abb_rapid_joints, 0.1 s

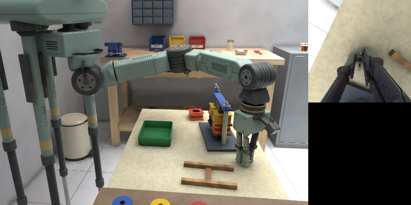R joints -33 102 93 75 78 90 -3, 832 -49 20, 0 0 -100, -62 -78 0, 15. Torso joints 587. Base. Camera 886 -757 429, -42 84 -33, 90 44 -1
MoveAbsJ [-33.0,101.7,93.0,74.8,77.9,90.5,-3.1], vmax, fine, tool0;
g_MoveTo 14.5;
Set_torso [586.9];
Set_base [0.0,0.0,0.0];

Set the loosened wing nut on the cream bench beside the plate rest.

MoveAbsJ [-33.1,101.6,93.1,74.9,78.0,90.4,-3.2], vmax, fine, tool0;
g_MoveTo 31.7;
Set_base [0.0,0.1,0.0];
